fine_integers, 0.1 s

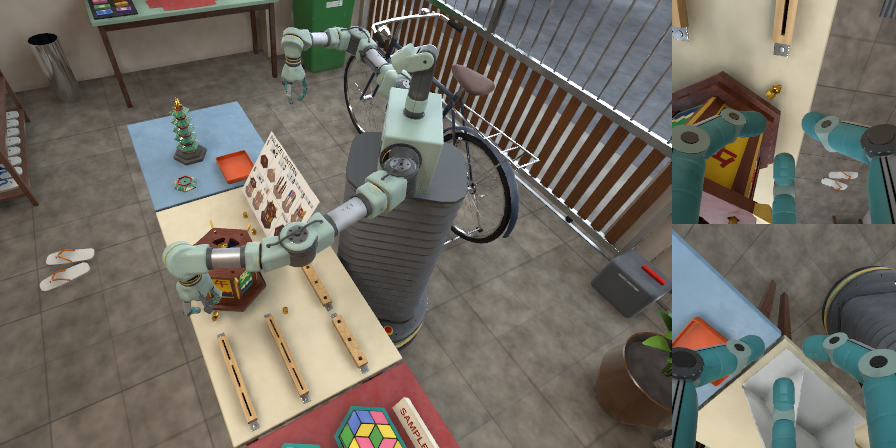R 485 -349 305, 0 0 -100, -80 60 0, 34, tips 0 -25 146, 21 12 147, -22 12 146. L 548 571 189, 1 -8 -100, 26 96 -7, 32, tips 0 24 147, 21 -12 146, -21 -12 147. Base. Camera 149 1103 1241, 5 -65 -76, -99 -15 7
48450,-34890,30478,-14045,28083,-38,3388,0,-2528,14634,2119,1249,14673,-2170,1230,14616,54833,57112,18942,4107,30943,-1205,3235,0,2400,14688,2088,-1192,14649,-2129,-1208,14677,0,0,0

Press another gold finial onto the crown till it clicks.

48452,-34882,30482,-14043,28076,-16,3417,0,-2533,14629,2143,1275,14684,-2124,1270,14610,54867,56896,12633,1668,31108,-1200,3224,0,2409,14687,2098,-1189,14644,-2087,-1236,14672,-3,-3,-4
